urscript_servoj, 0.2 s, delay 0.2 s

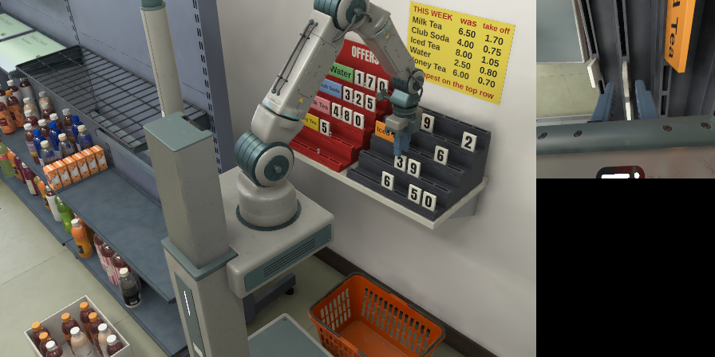R joints 7 31 4 113 -4 37 -95, 523 -31 133, 0 0 -100, 100 8 0, 25. Torso joints 576. Base. Camera -551 -884 1016, 46 67 -58, 79 -61 -7
servoj([0.1223, 0.5328, 0.0695, 1.9725, -0.0655, 0.6381, -1.6580])
rq_move(198)
set_torso([0.576])
set_base([0.000, 0.000, 0.0000])

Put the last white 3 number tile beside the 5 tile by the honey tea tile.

servoj([0.1200, 0.5613, 0.0668, 1.9783, -0.0707, 0.6030, -1.6533])
set_base([0.000, 0.000, 0.0003])
